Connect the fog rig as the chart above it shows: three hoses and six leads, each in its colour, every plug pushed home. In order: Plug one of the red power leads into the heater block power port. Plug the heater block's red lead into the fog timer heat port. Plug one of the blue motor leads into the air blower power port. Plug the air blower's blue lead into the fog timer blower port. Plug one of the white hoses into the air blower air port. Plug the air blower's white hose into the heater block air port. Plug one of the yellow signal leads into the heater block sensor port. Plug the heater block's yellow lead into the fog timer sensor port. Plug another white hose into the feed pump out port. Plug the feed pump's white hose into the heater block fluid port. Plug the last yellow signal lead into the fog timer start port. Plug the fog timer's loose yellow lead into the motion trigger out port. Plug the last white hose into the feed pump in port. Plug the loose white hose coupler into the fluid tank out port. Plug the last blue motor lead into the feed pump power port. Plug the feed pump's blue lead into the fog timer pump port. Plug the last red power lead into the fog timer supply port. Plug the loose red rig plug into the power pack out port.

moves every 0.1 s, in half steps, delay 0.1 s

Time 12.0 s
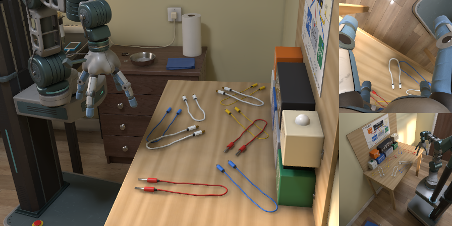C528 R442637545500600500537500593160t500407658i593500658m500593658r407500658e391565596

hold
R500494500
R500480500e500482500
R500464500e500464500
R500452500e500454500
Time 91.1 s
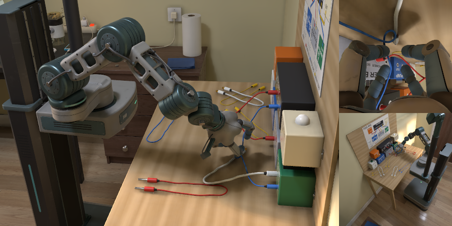C528 R542672535547571553481450584035t500473657i527500657m500527657r472500657e463581514

R518536519495502503500t500515493i477500488m500477488r524500487
R513532514t500508497i489500495m500489495r512500494
R505526505t500500501i499500500m500498500r503500499
R499522502t500497503i503500503m500502503r499500502
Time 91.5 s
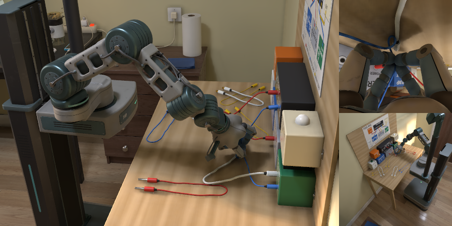C528 R546678538547573550483452586004t500487651i510500649m500511650r489500650e467583516

R498522501499500502500t500496503i505500504m500504503r497500503
R498518501t500495503i506500504m500505503r496500503
R498516499t500499501i502500501m500500501r501500500
R498516499t500509496i490500495m500485492r516500491
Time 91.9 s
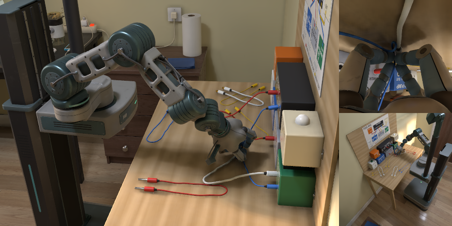C528 R546681539546573550482452586011t500484654i511500651m500515653r485500654e469585515

R500516500t500519488i478500484m500470479r531500478
Rt500522485i475500480m500468474r533500474
Rt500521486i475500481m500469475r531500476
R498514501
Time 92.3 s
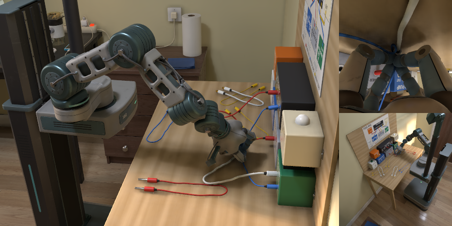C528 R546682538547573550482452586004t500487652i507500648m500510652r490500651e469586515

hold
hold
hold
R502500501500500500500
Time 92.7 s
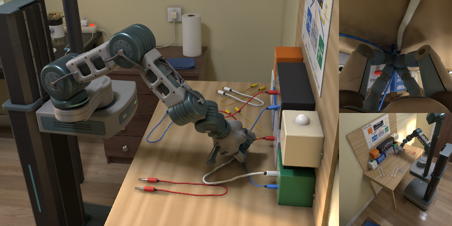C528 R546682538547573550482452586003t500488652i506500648m500510652r490500651e469586515

hold
R500502500
hold
hold
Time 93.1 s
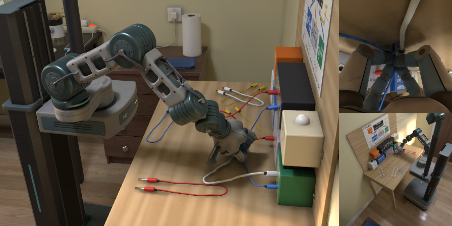C528 R546682538547573550482452586003t500488652i507500648m500510652r491500651e469586515

hold
R500500500
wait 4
R498506501t500516490i481500487m500476481r524500482
R495512503499500502500t500502498i498500500m500494495r505500496
R495512503t500488504i517500508m500513504r486500505
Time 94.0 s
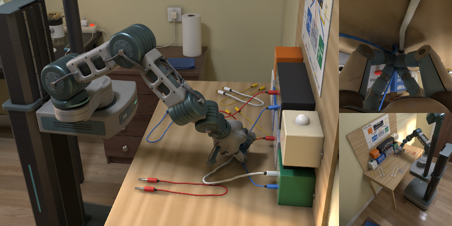C528 R546682538547573550482452586004t500488653i507500648m500511652r490500651e469586515

Rt500484505i522500509m500517505r481500506
Rt500483506i527500511r481500506
Rt500487503i531500511r489500503
Rt500489503i534500512r497500501
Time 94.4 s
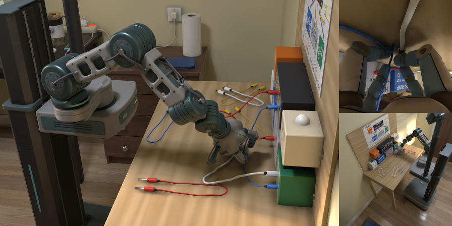C528 R546682539547573550482452586032t500475657i509500649m500526657r472500657e469586515

Ri537500512
Rt500493502i540500512
Ri543500512
R494516500i546500512
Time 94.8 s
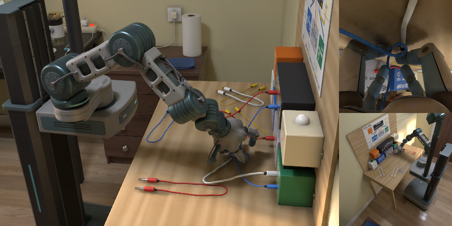C528 R547681539547573550482452586039t500470658i513500650m500528657r471500658e469585515

R492510500i548500511
R488498497501502502500t500498501i551500511
R488488493504502501500t500503500i551500509
R484482490t500506498i547500506
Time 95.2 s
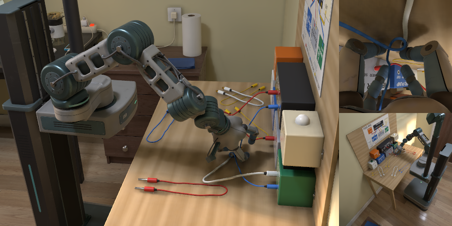C528 R546678538547572550483452586043t500465659i526500657m500528657r471500658e468584516

R485474488505500497500i521500502
R481474485t500503499i499500500
R485482486i478500498
R493492494i471500496
